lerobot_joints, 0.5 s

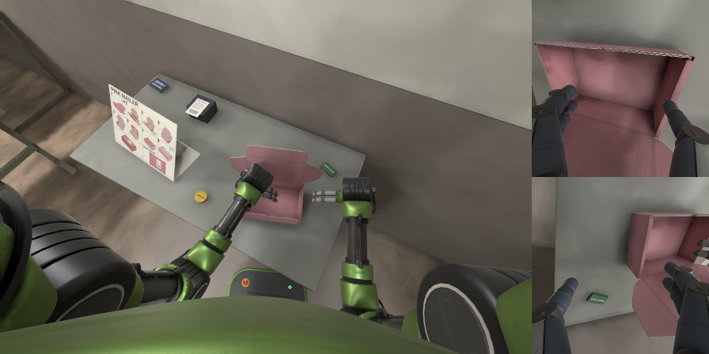R joints 0 -12 115 -19 -88 -88, 440 -209 163, 25 36 -90, -7 93 35, 120, tips 0 -69 146, 12 68 147, -12 67 147. L joints -26 -3 100 -26 -98 -68, 447 66 124, 15 -27 -95, 10 96 -26, 121, tips 0 70 146, 12 -68 147, -12 -69 147. Torso joints 784. Base. Camera 96 5 971, 46 4 -89, 9 -100 0
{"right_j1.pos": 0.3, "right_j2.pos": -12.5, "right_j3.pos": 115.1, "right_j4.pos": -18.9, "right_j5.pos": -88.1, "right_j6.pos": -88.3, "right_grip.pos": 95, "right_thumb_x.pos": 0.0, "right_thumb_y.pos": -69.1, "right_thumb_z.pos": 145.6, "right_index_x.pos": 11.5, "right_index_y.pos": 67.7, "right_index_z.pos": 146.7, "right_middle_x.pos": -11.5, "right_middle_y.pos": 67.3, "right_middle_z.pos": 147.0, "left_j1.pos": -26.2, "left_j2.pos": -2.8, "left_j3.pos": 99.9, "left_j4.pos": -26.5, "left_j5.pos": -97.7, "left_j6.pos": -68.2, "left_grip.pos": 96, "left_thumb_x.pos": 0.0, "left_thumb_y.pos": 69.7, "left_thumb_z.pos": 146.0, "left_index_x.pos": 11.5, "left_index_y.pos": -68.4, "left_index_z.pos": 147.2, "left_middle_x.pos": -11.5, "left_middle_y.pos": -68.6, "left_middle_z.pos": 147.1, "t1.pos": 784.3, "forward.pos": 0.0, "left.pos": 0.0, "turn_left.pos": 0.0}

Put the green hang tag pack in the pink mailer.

{"right_j1.pos": 3.6, "right_j2.pos": 3.4, "right_j3.pos": 89.2, "right_j4.pos": -22.8, "right_j5.pos": -70.1, "right_j6.pos": -108.6, "right_grip.pos": 71, "right_thumb_x.pos": 0.0, "right_thumb_y.pos": -54.7, "right_thumb_z.pos": 145.6, "right_index_x.pos": 11.5, "right_index_y.pos": 55.4, "right_index_z.pos": 146.6, "right_middle_x.pos": -11.5, "right_middle_y.pos": 57.0, "right_middle_z.pos": 145.8, "left_j1.pos": -7.9, "left_j2.pos": -7.4, "left_j3.pos": 101.8, "left_j4.pos": -29.0, "left_j5.pos": -76.6, "left_j6.pos": -106.2, "left_grip.pos": 75, "left_thumb_x.pos": 0.0, "left_thumb_y.pos": 56.8, "left_thumb_z.pos": 145.5, "left_index_x.pos": 11.5, "left_index_y.pos": -56.3, "left_index_z.pos": 146.7, "left_middle_x.pos": -11.5, "left_middle_y.pos": -54.7, "left_middle_z.pos": 146.6, "t1.pos": 784.3, "forward.pos": 0.1, "left.pos": 0.0, "turn_left.pos": 0.0}
